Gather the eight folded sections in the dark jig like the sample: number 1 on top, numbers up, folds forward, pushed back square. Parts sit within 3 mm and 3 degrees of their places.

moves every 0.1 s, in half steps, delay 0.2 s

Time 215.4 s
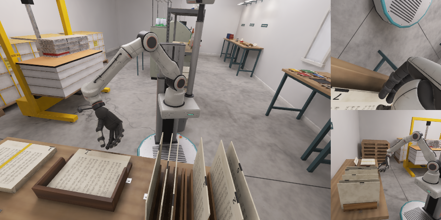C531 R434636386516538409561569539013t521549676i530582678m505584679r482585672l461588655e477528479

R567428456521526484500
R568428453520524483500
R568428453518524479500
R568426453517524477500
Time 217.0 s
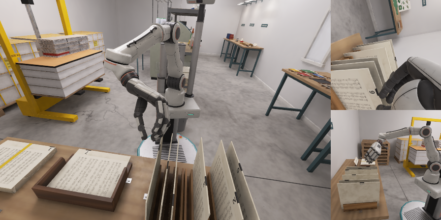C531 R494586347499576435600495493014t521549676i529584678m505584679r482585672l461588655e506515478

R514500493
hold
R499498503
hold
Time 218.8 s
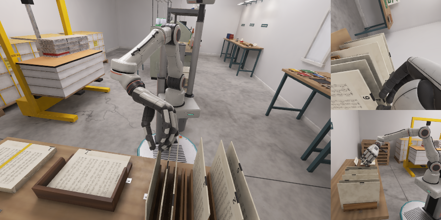C531 R499590339501576435598488487014t521549676i529584678m505584679r482585672l461588655e506518472

R493518483
R497506495
hold
hold
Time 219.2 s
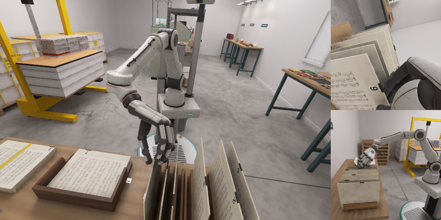C531 R497598332501576435598488487014t521549676i529584678m505584679r482585672l461588655e503523465

hold
Rt500499500i500501500m500498499l500499500
Rt500504500i500497500m500497499r500495500l500494500
R500498500m500499499
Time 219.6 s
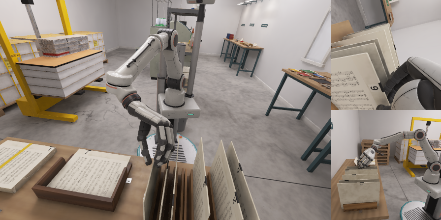C531 R497598332501576435598488487014t521549676i529584678m505585679r482585672l461588655e503523465

Rr500495500l500494500
R500500500t500503500i500496500r500495500l500494500
R500500500t500503500r500495500
Rt500503500i500496500r500495500
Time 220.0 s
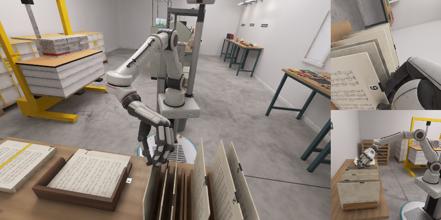C531 R497598332501576435598488487008t521552676i529581678m505583677r482580672l461582655e503523465

R500498500t500503500i500496500
Rt500504500i500496500
R500486500t501510497i500495498m501498499r500502500l500502500
R501468502t502522491i499490495m501495498
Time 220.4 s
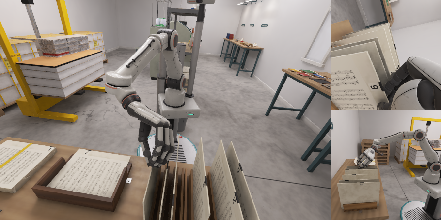C531 R497598331501576435598488487004t521555676i529578678m505583677r482574673l461577655e503523464

R501438502t504531486i499484492m501492497
R499412503t503528487i499482492
R497406506499498503500t503527488i499480492m500493497r500499500l500499500
R490416512500494504500
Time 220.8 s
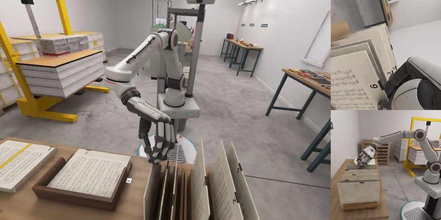C531 R497591331501576435598488487000t522560675i530578678m506581677r482576673l461579655e504522466

R479448525501488511500
R465480536501482515500
R454500547500476518500
R447510555500472521500
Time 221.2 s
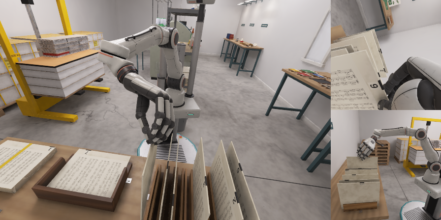C531 R494575334500576435599492492000t522560675i530578678m506581677r482575673l461578655e504521468

R448512559499470523500
R448514559497470524500
R448514559497472524500
R448514559497472524500
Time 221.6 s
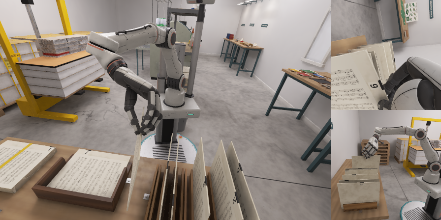C531 R484576345502576435599508512000t522560675i530578678m506581677r482575673l461578655e500521469

R448512559494470523500
R446514560492470524500
R448514559492472524500
R448514559492472523500
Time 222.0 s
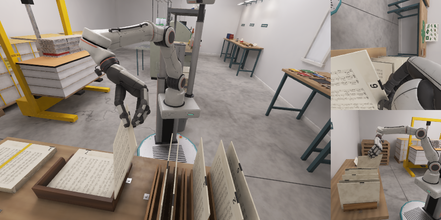C531 R472579357503573431591527532000t522560675i530578678m506581676r482575673l461578655e499520473

R449516558491472521500
R451516557489472522500t503526489
R454516554486472521500
R456518550486472521500
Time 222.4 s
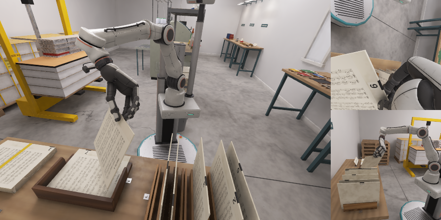C531 R460582369507568427576544548000t522560675i530578678m506581676r482575673l461578655e498517478

R459520546485472519500
R463520542484472517500
R464522539484472517500
R468522535482474516500
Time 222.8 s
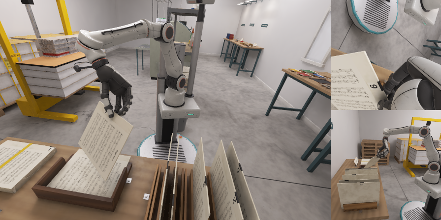C531 R450586379514560421557560556000t522560675i530578678m506580676r482575673l461578655e498515484

R471524531481474515500
R473526530481472515500
R475528526481472515500
R478528523479474511500
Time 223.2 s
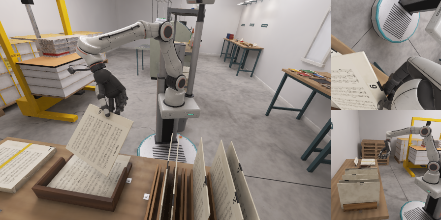C531 R443591387525551418537574557000t522560675i530578678m506580676r482575673l461578655e496515487

R477526521478474509500
R477526521478474509500
R479526520478474509500
R482522518479478507500i498479491m500495498
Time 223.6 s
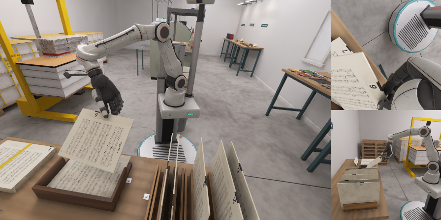C531 R438597392540540417518585550000t522559675i530578678m506579676r482575673l461578655e492516488

R487516514484484504500
R493508508490490503500
hold
R501498502
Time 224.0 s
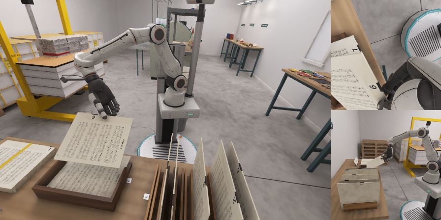C531 R434602396553529420507592538000t522559675i530578678m506579676r482575673l461578655e486519488

hold
hold
hold
R503498501498500501500
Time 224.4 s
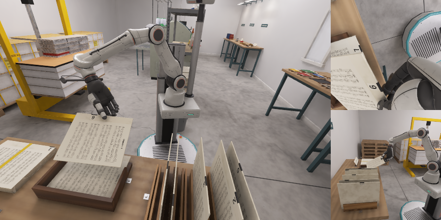C531 R434603396554529421505593537000t522559675i531578678m506579676r482575673l461578655e485519488

R504498500
R504496500
hold
R503498501
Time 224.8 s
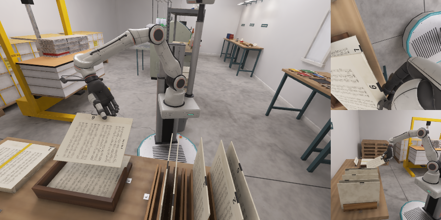C531 R434603396554529421505593537000t522559675i531578678m506579676r482575673l461578655e486519488

hold
R502500499t501526489
R501510497499502498500
R501524493499504498500
R501548488499506498500
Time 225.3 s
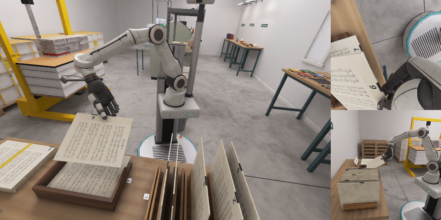C531 R434603396554529421505593537000t522559675i531578678m506579676r482575673l461578655e486519488

R501568484497508499500
R500582491497506499500
R502586499496502500500
R502594508489502501500
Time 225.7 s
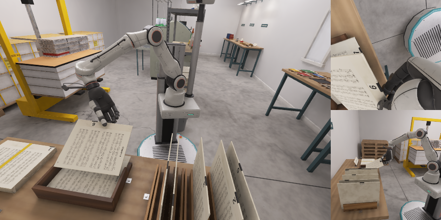C531 R434613393551527418508593536000t522559675i531578678m506579676r482575673l461578655e482522486

R505596513483502502500
R504590512481502503500
R501574506484502504500
R502552504
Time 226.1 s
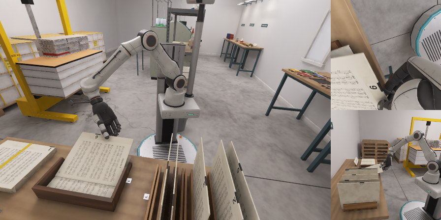C531 R434633393551521416509595529000t522559675i530577678m505580676r482575673l461578655e475528483

R503530501499502503500
R502512499
hold
R503498501500500500500i498480491m501491497
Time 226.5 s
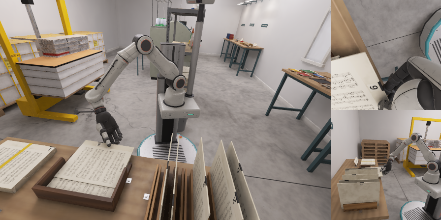C531 R433645394550515415507598521000t521559675i530577678m505582677r482575673l461578655e470533481

hold
hold
Rt502520492i498485493m500494497
R500500500t501507498i499495498m500498499
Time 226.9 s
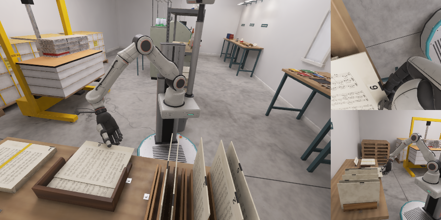C531 R434646394550515415507598521000t521559675i531577678m506582677r482575673l461578655e469533481

Rt500499500i500501500m500501500r500501500l500501500
R503502501t500499500i500501500m500501500r500502500l500502500
R503502501t500499500i500502500m500502500r500503500l500503500
R503502501502502499500t500499500i500502500m500503500r500503500l500503500
R504500507505504497500t501498499i500504500m500503500r500503500l500503500
R506498515506506495500m500501500
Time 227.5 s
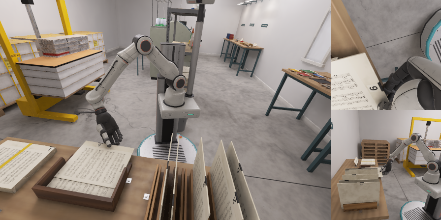C531 R433647394550515415507598521003t520556676i530578678m506583677r482577673l461580655e469533481

R506496529510512488500m500498500
R507494535513516482500m500497500r500501500l500501500
R507484526517520480500
R505474513518520479500t500498500i500501500m500499500r500502500l500502500
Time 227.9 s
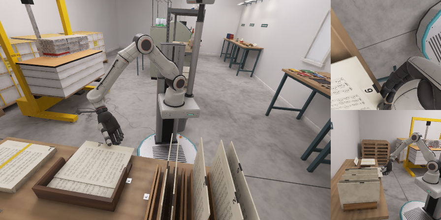C531 R434647397546517413514596525008t521554675i530582678m506585677r482580673l461583655e470532483

R505472504516520478500t500497501m500501500r500504500l500505500
R503478492514518479500t500496501i500501500r500504500
R499488469516518478500t500497501l500503500
R496494450517518480500
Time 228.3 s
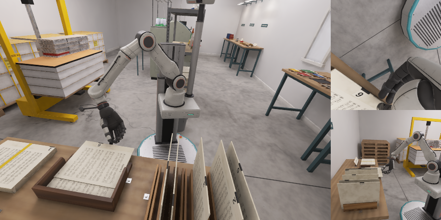C531 R434643400534522408533588533009t521552675i530583678m506583677r482582673l461585655e473528485

R496498446515518481500i499500500
R496498450511516483500
R496496457507512487500
R497498468503506494500
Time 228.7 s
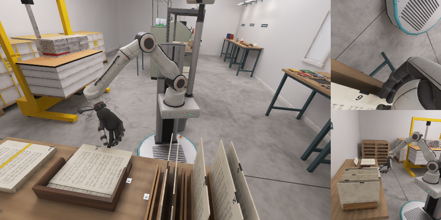C531 R433642391524529407552577538012t521550676i530583678m506584677r482585673l461588655e473530481

R499498485501502497500
hold
hold
hold
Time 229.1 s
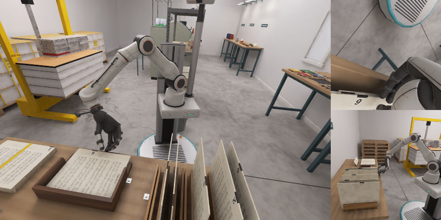C531 R432641385521532408559571538013t521550676i529584678m506584677r482585673l461588655e472533477

R504490503499504498500
R506476511503506496500i501500501
R520460517506508495500
R537448514509512491500
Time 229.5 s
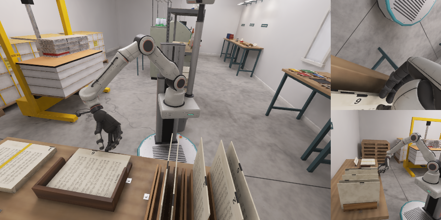C531 R432640385520532407561570537013t521550676i529584678m506584677r482585673l461588655e472532478

R558438494512514489500
R573436475513514491500i500500499
R582434466516516492500
R584432467515516490500
